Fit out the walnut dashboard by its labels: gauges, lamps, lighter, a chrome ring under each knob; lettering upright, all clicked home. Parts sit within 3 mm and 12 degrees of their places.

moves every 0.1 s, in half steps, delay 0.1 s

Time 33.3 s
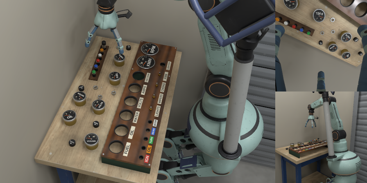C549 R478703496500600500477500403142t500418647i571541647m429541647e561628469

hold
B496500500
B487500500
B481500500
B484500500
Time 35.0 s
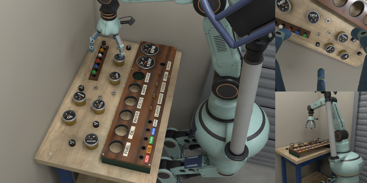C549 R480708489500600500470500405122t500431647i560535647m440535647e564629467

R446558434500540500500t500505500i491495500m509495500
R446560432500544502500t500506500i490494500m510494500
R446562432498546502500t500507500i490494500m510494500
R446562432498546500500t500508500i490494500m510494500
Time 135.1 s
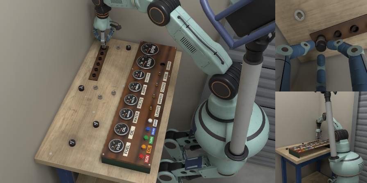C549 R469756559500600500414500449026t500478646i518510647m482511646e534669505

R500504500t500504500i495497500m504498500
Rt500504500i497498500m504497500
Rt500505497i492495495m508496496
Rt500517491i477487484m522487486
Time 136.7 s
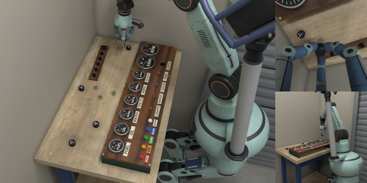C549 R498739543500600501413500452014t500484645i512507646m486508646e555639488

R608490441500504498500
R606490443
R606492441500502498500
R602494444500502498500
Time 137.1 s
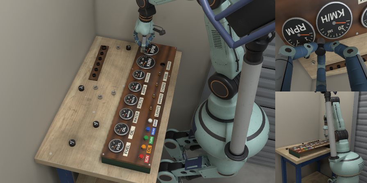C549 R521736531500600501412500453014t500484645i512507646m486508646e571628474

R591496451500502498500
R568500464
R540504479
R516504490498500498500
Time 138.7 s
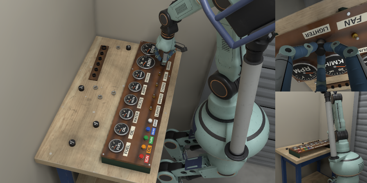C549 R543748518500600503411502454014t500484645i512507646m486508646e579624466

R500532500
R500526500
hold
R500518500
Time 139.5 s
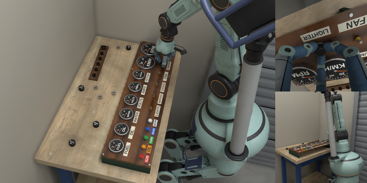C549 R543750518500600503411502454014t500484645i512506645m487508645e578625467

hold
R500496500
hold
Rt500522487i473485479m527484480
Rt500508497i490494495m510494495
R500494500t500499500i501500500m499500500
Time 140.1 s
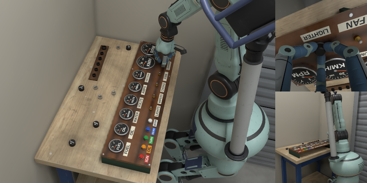C549 R543750518500600503411502454014t500483645i512507645m486508645e578624467

R500488500t500497500i502501500m498501500
R500482500t500497499i503502499m497502499
R500480500
R502484500i502502500m498501500
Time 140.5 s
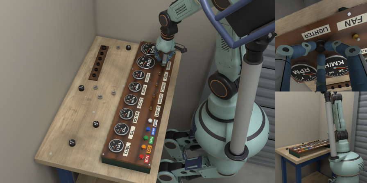C549 R543747518500600503411501454021t500480645i515508645m484510645e580624466

R500490502t500499501i504503501m498501501
Rt500498501m498501501
R500500500t500498501i504502501m498501501
hold
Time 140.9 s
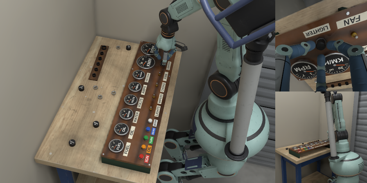C549 R543746518500600503411502455027t500478646i518511646m482511646e581624464

Rt500499501m498501501
Rt500491503i508505503m492505503
Rt500472506i524514505m476514505
Rt500454503i540523503m460523503
Rt500454498i543525498m457524498
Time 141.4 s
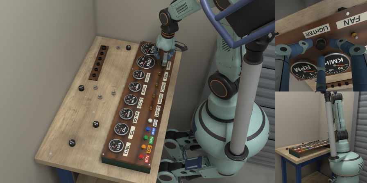C549 R543746518500600503411502454048t500467650i528516649m473516649e581624464

Rt500467495i531518495m469518495
Rm484509495
hold
Rt500498499
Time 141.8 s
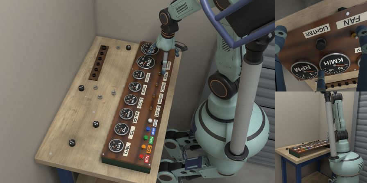C549 R543746518500600503411502454142t500420648i569540648m431540648e581624464

R500500498t500505499i495497499m504497499
R493494495t500512500i490494500m510494500
R483488489t500512500m510494500
R463488480500498500500t500510500i491495500m510495500
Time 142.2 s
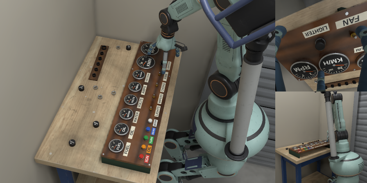C549 R542745518500600503411502455135t500424647i565538647m434538647e581624464

R443492468500494500500t500506499i491495499m510495499
R427496457498490500500t500505499i491495499m510495499
R417500451498490500500t500505500i491495500m510494500
R415502450498488500500t500506500i490494500m511493500
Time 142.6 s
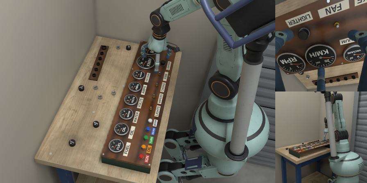C549 R531743511500600503413502451110t500435647i554531647m447531646e580624464

R415504450498488500500t500508500i489494500m511493500
R415504450498488500500t500508500i490494500m511494499
R415504450498488502500t500508500i490494496m511494494
R415504450497488503500t500508500i490494492m510494490
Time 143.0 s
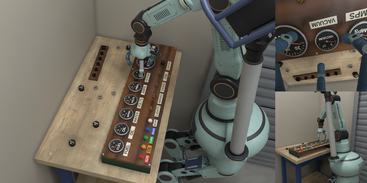C549 R512744500501600503418502443085t500444647i543525647m459523646e572626467

R415506452496488501500t500508500i489494488m511494488
R415508452498488500500t500511496i489494489m510494491
R417512451498488500500t500512492i491495493m503498495
R418518453498488502500t500512489i497498497m502498498
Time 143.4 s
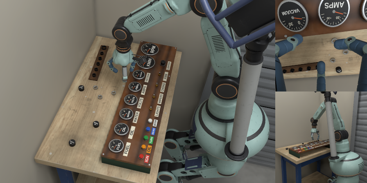C549 R493745489501600502423502436057t500454646i529517635m473516634e561631468

R424526456498488502500t500512490i497498500m502499500
R434536462498490502500t500510493i498499500
R446544469498492500500t500505500i497498499m502499499
R462552478498492500500t500500503i493496497m507496497
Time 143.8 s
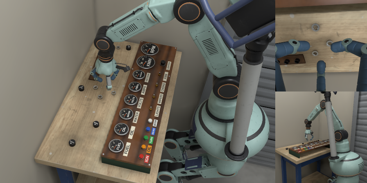C549 R477751479500600501429501430041t500470634i524514633m476514633e548638467

R474556485498494502500t500497500i499500500m501500500
R488544492t500500497i501501501
R495530497t500504497
R500514500
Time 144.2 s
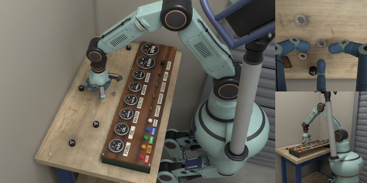C549 R470762476500600500432500427037t500470634i521513632m479513632e539645467

hold
hold
hold
R500518500t500505500i496497500m504497500
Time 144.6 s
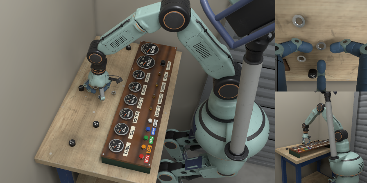C549 R470764476500600500432500427036t500474633i522513633m477513632e538646467

R500534500
R500534500t500505500i496497500
R500524500t500503500i496497500m504498500
Rt500503500i496498500m504498500
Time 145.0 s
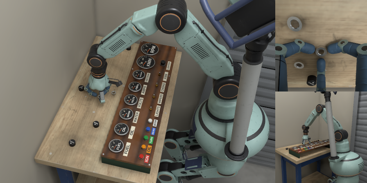C549 R470769476500600500432500427026t500479633i519511633m481511632e536648468

R500504500t500503500i495498500m504498500
Rt500503500i496498500m504498500
Rt500504500i496498500m504498500
Rt500499500i499499500m501499500
R502500500t500503497i494497496m505497496
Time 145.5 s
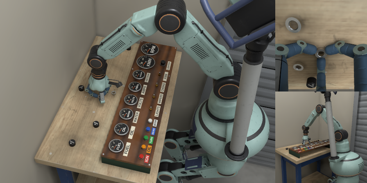C549 R470770476500600500432500427018t500482633i514508633m485509633e535649468

R502486500t500506495i490494492m510494492
R505464497t500510494i487493490m513493490
R518444490t500508495m512494492
R539430481
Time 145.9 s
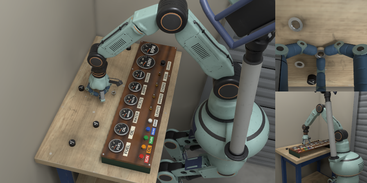C549 R471767475500600500432500427016t500483631i513508632m486507631e537647467

R565432471
R585442460
R602458452
R609470449
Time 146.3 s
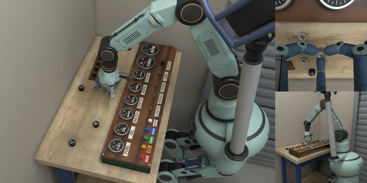C549 R484753469499600500432500427016t500483631i513508632m486508631e552635464

R613478446
R615484445
R611488448
R602490452
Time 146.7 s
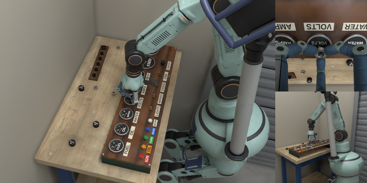C549 R508747457499600500432500427016t500483631i513508632m486508631e573625461

R578496464
R548502477
R520504489
hold
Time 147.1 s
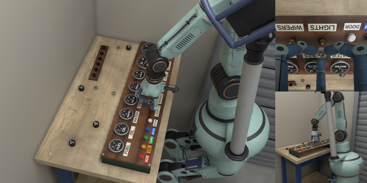C549 R525746449499600500432500427016t500483631i513508632m486508631e587622462

R500500500
R500500500500500498500
hold
R500502500
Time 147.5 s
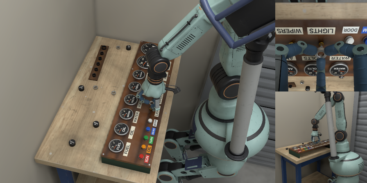C549 R526746449500600500432500427016t500483631i513508632m486508631e587622462

R500512500
R500524500
R498532498
R498532498
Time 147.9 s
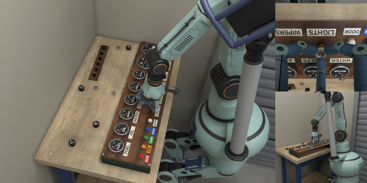C549 R526749449500600500432500427016t500483631i513508632m486508631e584623462

R500528500
R502522500
hold
R500502500
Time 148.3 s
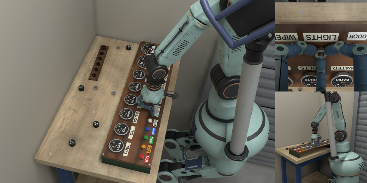C549 R526755449500600500432500427016t500483631i513508632m486508631e579624461

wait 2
R500500500t500504498i494496496m507497496
R500496500t500501500i499500500m501500500
R500482500t500498500i502501500m498501500
R497466503t500496500i503502500m496502500
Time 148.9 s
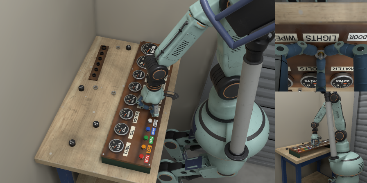C549 R526755449500600500432500427016t500483632i514508632m486508632e579624461

R478458519t500491500i508505500m492504500
R454462539t500491500i509505500m492505500
R427474560t500495501i506503501m495503501
R408488572
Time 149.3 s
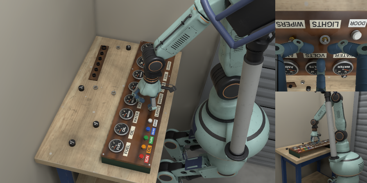C549 R521747453500600500432500427032t500475632i520512632m479511632e583623462

R399500580
R402508582
R411522576
R422538563
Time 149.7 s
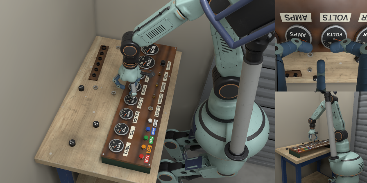C549 R500746470501600499432500427036t500474633i523513633m477513633e567628464

R437556549
R457566534
R476562520
R491546506
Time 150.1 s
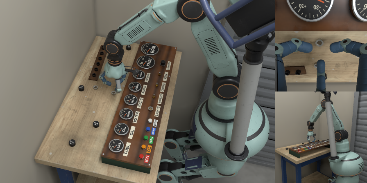C549 R487757482501600500432500427036t500474633i523513633m477513633e550637469

R498524500
R500508500500500502500
hold
hold
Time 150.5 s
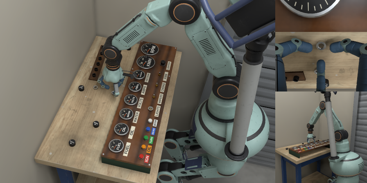C549 R485764482500600500432500427036t500474633i523513633m477513633e546639470

R500516500t500506500i495497500m505498500
R502534500
R500534500t500506500m505498500
R500524500i495497500m504497500
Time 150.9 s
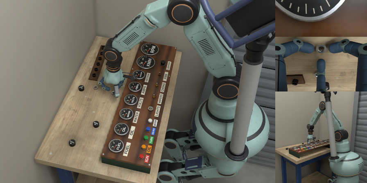C549 R485767482500600500432500427029t500478633i520511633m480512633e544641470

R500512500t500503500i495497500m504497500
Rt500503500i495497500m504497500
Rt500503500i495498500m504498500
R500502500t500499500i499500500m501500500
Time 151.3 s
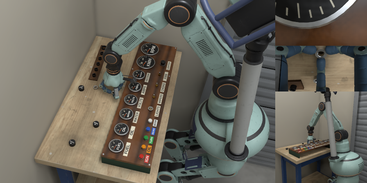C549 R485770482500600500432500427019t500482633i515508633m484509633e543642470

Rt500503497i495497496m505497496
R500500500t500507495i490494492m510494492
R500488500t500510494i487493490m513493490
R502468500
R511444495t500508495m512494492
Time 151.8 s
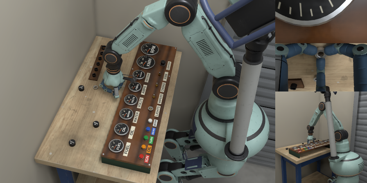C549 R486768482500600500432500427016t500483631i513507632m486507631e543642470

R521426493
R536426488
R553434480
R572450473
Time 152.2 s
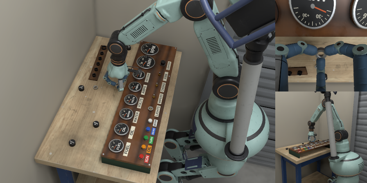C549 R492753480500600500432500427016t500483631i513508632m486507632e554634468

R585464468
R596478464
R604488462
R605494464
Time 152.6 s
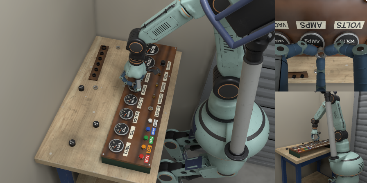C549 R511746473499600500432500427016t500483631i513508632m486507632e573626463

R593498467
R566502475
R542506484
R519506494
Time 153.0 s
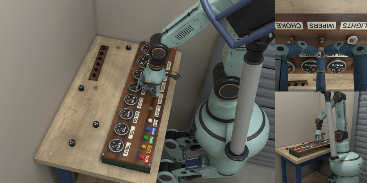C549 R529746467499600500432500427016t500483631i513508632m486507632e590622461

hold
hold
hold
hold
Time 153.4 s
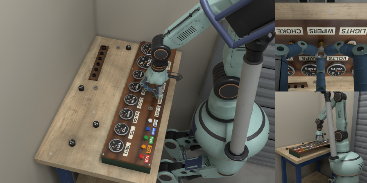C549 R530746466500600500432500427016t500483631i513508632m486507632e592622461

R500512500
R498524500
R498532498
R500534498
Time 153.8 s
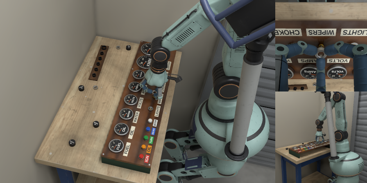C549 R530750466500600500432500427016t500483631i513508632m486507632e589622461

R502528500
R500520502
R500510500
Rt500507496m513494492
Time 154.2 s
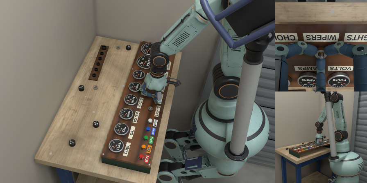C549 R530755466500600500432500427016t500483631i513508632m486507632e583623462

hold
hold
Rt500504498i494496496m507497496
R500496500t500500499i499500500m501500500
R500484500t500498500i502501500m498501500
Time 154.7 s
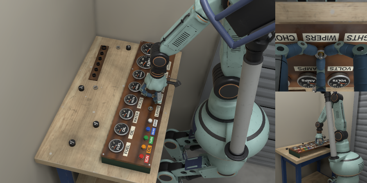C549 R530755466500600500432500427016t500483631i513508632m486507632e583623462

R496470501t500496500i503502500m496502500
R477464509t500491501i508505500m492505500
R453468517t500491500i509505500m492505500
R422482528500502500500t500495500i506504500m495504500
